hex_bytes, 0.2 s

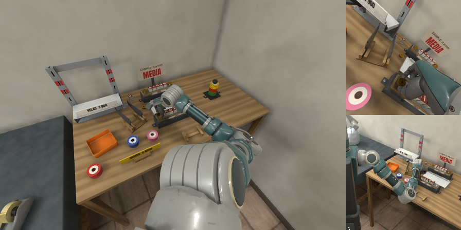R -73 569 540, -2 100 -1, -52 0 85, 9, tips 14 31 124, 15 65 125, 6 43 67, -10 40 60, -21 39 54. Base. Head -72 47. Camera 1446, 0 73 69, 100 0 0

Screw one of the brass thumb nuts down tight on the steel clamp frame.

7FD7FC8018057F5D2DFFF8008008008008008008018007EE8008008007FD8077F3800800800800800
